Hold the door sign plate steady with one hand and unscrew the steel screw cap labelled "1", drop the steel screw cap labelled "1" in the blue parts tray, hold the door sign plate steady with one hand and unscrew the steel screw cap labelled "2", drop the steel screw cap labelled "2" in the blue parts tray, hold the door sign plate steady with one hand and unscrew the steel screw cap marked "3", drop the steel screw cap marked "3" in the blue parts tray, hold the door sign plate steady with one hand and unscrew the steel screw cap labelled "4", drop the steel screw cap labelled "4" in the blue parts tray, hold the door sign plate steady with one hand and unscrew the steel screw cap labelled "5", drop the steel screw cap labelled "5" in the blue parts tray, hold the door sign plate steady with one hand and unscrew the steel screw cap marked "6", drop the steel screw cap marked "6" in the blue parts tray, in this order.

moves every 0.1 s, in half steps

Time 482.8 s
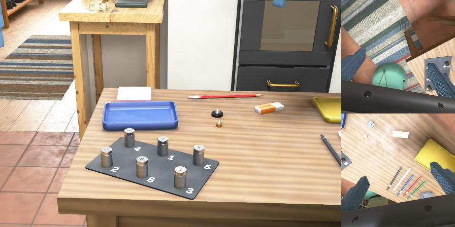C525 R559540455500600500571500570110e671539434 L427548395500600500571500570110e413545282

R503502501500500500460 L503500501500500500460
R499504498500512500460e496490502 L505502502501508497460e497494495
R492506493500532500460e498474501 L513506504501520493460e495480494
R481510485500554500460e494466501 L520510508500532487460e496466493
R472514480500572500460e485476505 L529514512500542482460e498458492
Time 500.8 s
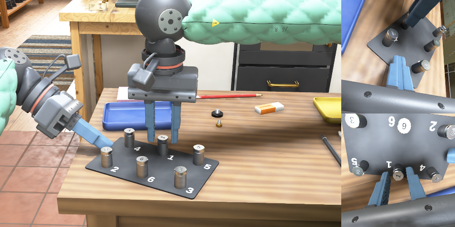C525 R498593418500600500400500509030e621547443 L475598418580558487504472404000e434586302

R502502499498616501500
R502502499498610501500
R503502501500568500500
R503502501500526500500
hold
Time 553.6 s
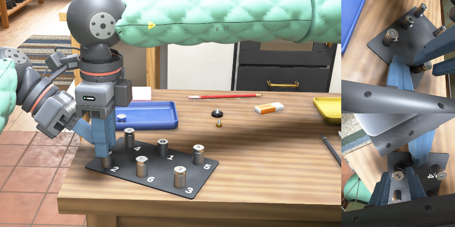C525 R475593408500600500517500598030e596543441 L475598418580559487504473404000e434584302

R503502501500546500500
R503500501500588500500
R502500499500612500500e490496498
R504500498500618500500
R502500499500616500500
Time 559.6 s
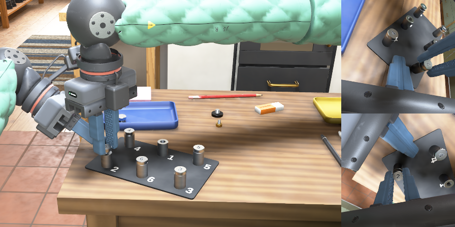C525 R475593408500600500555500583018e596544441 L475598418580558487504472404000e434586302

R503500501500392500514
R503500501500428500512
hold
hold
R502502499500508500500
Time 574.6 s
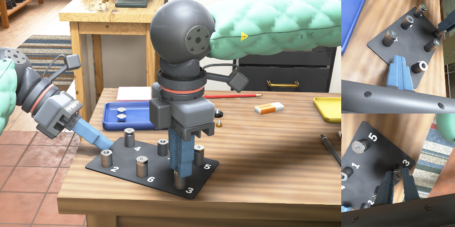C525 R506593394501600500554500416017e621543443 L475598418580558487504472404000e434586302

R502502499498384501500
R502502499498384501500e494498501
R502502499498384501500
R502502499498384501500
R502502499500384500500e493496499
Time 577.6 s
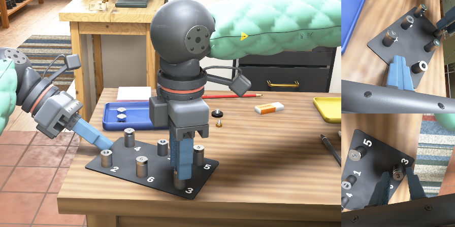C525 R506593394501600499518499402029e621543443 L475598418580558487504472404000e434585302

R503500501500614500500e493494499
R502504499502616499500
R502500499502614499500
R502502499500616500500e494494501
R503502501501616502500 Le496502497
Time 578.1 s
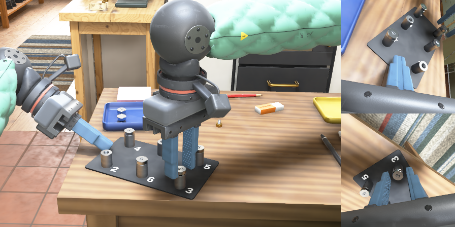C525 R505593393500600499431500427029e621543443 L475598418580558487504472404000e434586302

R503500501502614499500e494498501 Le497498495
R501498502502614499500
R502506499500614500500
R503500501500616500500e496500500
R503500501500614500500
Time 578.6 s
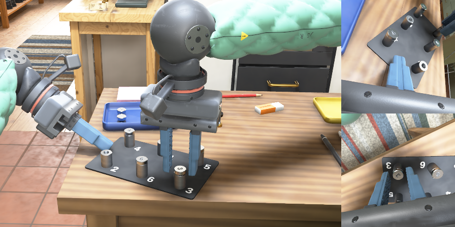C525 R505593394500600500405500532029e621543443 L475598418580558487504472404000e434585302

R503502501500606500500e493494499 Le496500497
R502504499500568500500
hold
R503500501500504500500
hold
hold
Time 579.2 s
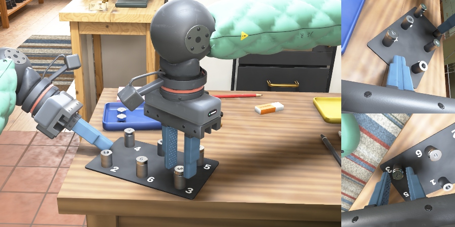C525 R506593394500600500426500567029e621543443 L475598418580558487504472404000e434585302

R502502499
R504504498500500500471
hold
hold
hold
R502502499500492500500
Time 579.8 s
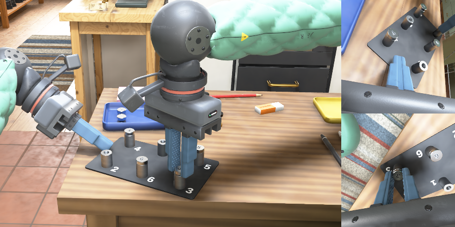C525 R506593393500600500426500567017e621543443 L475598418580558487504472404000e434585302

R502502499500454500500
R502502499500412500500
R502502499498390501500e494494501
R502502499498386501500
R502502499498384501500
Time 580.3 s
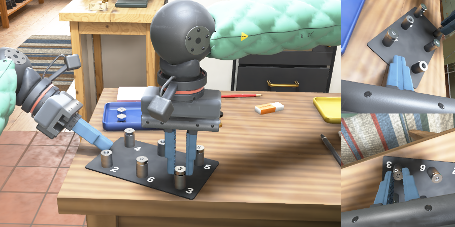C525 R506593393500600500400500500017e621543443 L475598418580558487504472404000e434586302

R503502501500384500500e496498500
R502502499498384501500
R502502499498386501500
R502502499498384501500e496498502
R502502499501386502500
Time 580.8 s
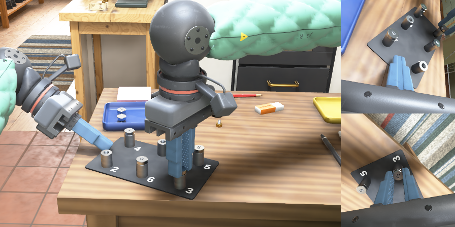C525 R505593393501600500440500420017e621543443 L475598418580558487504472404000e434585302

R502502499500382500500
R503502501498384501500e497498499
R503502501498384501500
R503502501498384501500
R502502499500386500500
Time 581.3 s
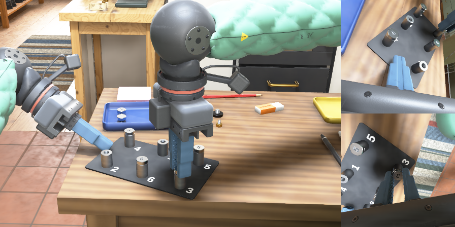C525 R506593393500600500550500414017e621543443 L475598418580558487504472404000e434584302

R502502499498386501500e494496501 Le497502499
R502502499498384501500
R503502501498384501500
R503500501500386500500
R503500501500384500500e494492501
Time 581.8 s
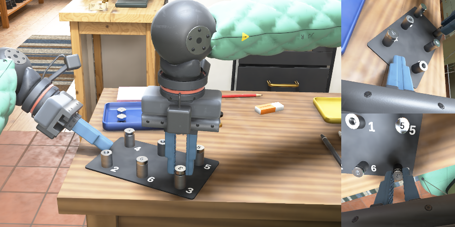C525 R506593393500600500600500498017e621543443 L475598418580558487504472404000e434585302

R502500499500384500500
R502500499500386500500
R502500499500384500500e493498499
R502500499500382500500 Le503498496
R502502499500384500500
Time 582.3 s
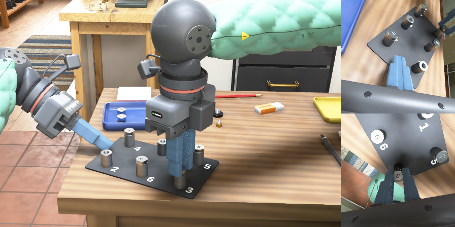C525 R506593393500600500560500580017e621543443 L475598418580558486504472404000e434585302

R503502501500392500515e494496501
R503500501500432500512 Le498502496
R503500501499472498500e491494500
hold
R502506499500508500500
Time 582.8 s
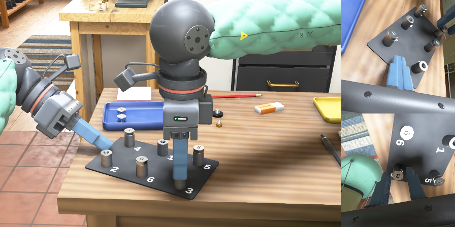C525 R506593393501600500502500600029e621542443 L475598418580558487504472404000e434586302

R503500501501546502500
R503500501500588500500
R503500501500610500500
R502502499500616500500e493496499
R502502499500616500500
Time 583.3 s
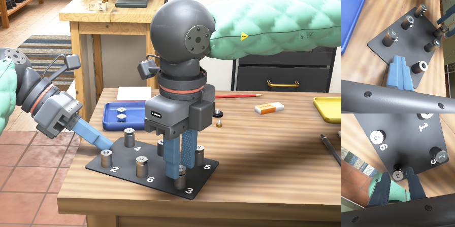C525 R506593393500600500569500573029e621543443 L475598418580558487504472404000e434585302

R502502499500614500500
R504504500500618500500e493502499
R503500501502614499500
R503500501502616499500e494494501
R500500500501616502500
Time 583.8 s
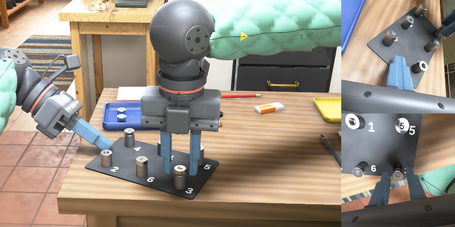C525 R506593393501600500597499477029e621543443 L475598418580558487504472404000e434585302

R503502501501614502500
R503502501500616500500e494496501
R503502501500616500500 Le498502496
R502500499500616500500
R503498501500614500500
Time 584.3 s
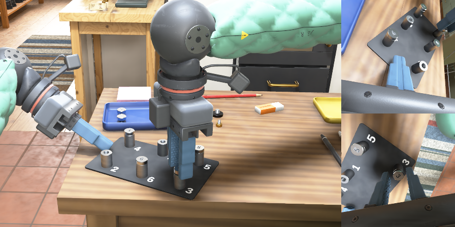C525 R505593393500600500540500408029e621541443 L475598418580558486504472404000e434585302

R504504498500616500500
R503502501502616499500
R503502501502614499500
R503502501500616500500
R502500499500614500500e494494501
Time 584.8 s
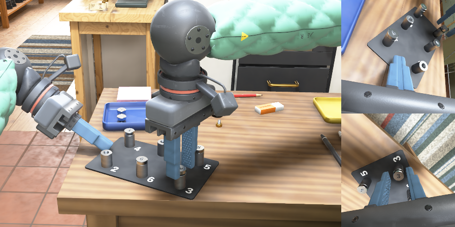C525 R506593393500600500432500426029e621543443 L475598418580558487504472404000e434585302

R502502499500616500500
R500500500502614499500
R501500502502616499500
R503502501500616500500e496494500
R504502500501616502500
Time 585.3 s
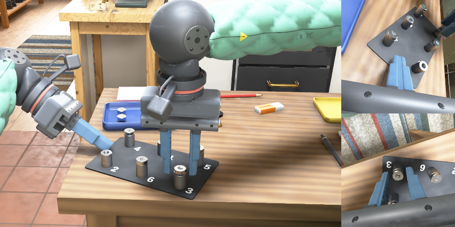C525 R505593393501600500402501521029e621543443 L475598418580558487504472404000e434586302

R503500501500610500500
R502502499500568500500
R502502499500528500500
hold
R503502501
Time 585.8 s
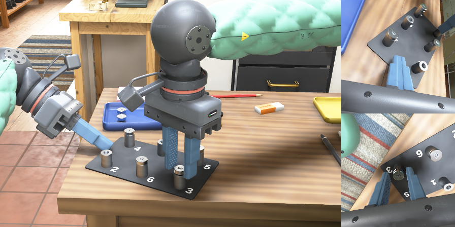C525 R506593393500600500426500567029e621543443 L475598418580558487504472404000e434586302

hold
hold
R503502501500498500471
hold
R502502499500500500500
hold
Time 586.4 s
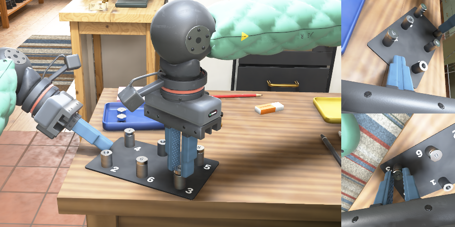C525 R506593393500600500426500567018e621543443 L475598418580558486504472404000e434586302

hold
hold
R502500499500476500500
R502500499500432500500e494492501
R502500499498396501500
R502500499498384501500
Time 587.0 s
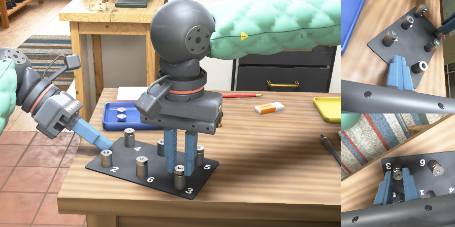C525 R505593393500600500402500521018e621542443 L475598418580558486504472404000e434586302

R502500499498384501500
R502500499500384500500e491496500
R504500498500384500500
R504500498498386501500
R504500500498386501500e496496500
